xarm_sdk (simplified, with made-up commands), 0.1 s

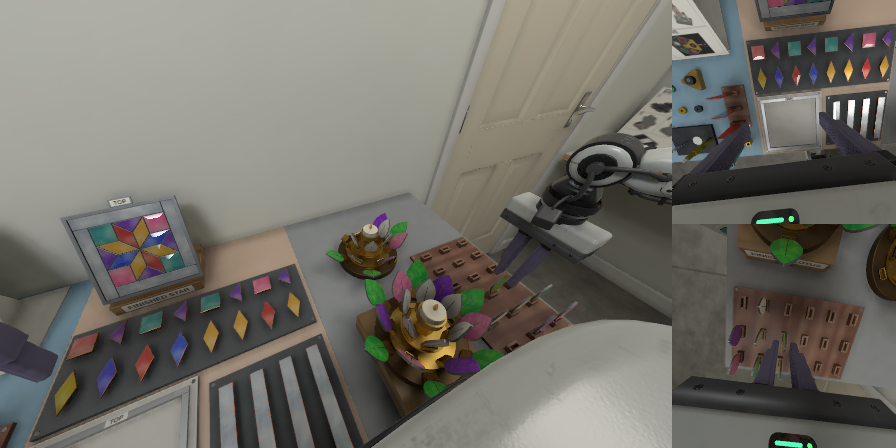R 242 -494 83, 0 0 -100, 100 -4 0, 20. L 350 270 219, 0 0 -100, 0 -100 0, 128. Base. Camera 145 -37 478, 67 -33 -66, -44 -90 0
right.set_servo_cartesian([241.6, -493.5, 83.4, 179.8, 0.1, 87.8])
right.set_gripper_position(134)
left.set_servo_cartesian([349.8, 269.7, 219.1, 180.0, 0.0, 0.1])
left.set_gripper_position(850)
base.move(0.0, 0.0, 0.0)

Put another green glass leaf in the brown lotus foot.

right.set_servo_cartesian([241.6, -494.0, 64.6, 179.9, 0.0, 87.6])
left.set_servo_cartesian([350.2, 269.5, 218.9, 180.0, 0.0, 0.1])
base.move(-0.1, 0.1, 0.0)
